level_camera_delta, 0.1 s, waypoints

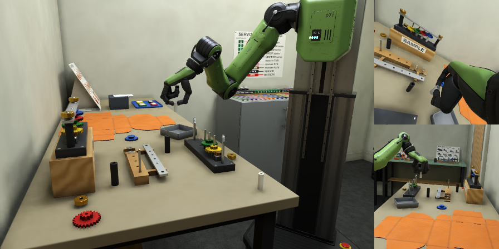R -41 168 918, -5 100 0, -100 -5 -8, 1, tips 17 35 106, 19 57 108, 7 44 63, -10 42 56. Base. Camera 312, 0 24 97, 100 0 0

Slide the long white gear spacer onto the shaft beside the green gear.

R499501500500500500499t500504498i500495498m500500500r500500500 B458499521
